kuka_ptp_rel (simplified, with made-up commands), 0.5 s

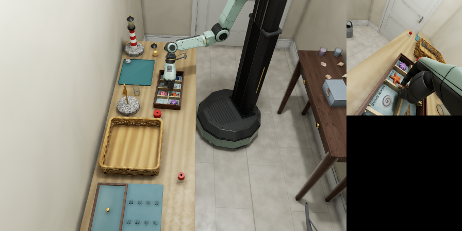R joints 2 14 75 35 -75 -71, 589 102 59, 0 0 -100, 43 90 0, 2, tips 19 41 149, 21 72 150, 8 52 86, -13 48 76. Torso joints 803. Base. Camera 1041 1440 1522, -20 -59 -79, -94 33 0

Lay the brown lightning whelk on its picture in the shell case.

PTP_REL {A1 0.01, A2 -0.26, A3 3.55, A4 -0.44, A5 -2.73, A6 1.92}
GRIP(0.0)
SET_thumb({thumb_x 0.3, thumb_y -1.2, thumb_z 0.4})
SET_middle({middle_x 0.0, middle_y 0.4, middle_z -2.2})
SET_ring({ring_x 0.0, ring_y 0.5, ring_z -1.4})
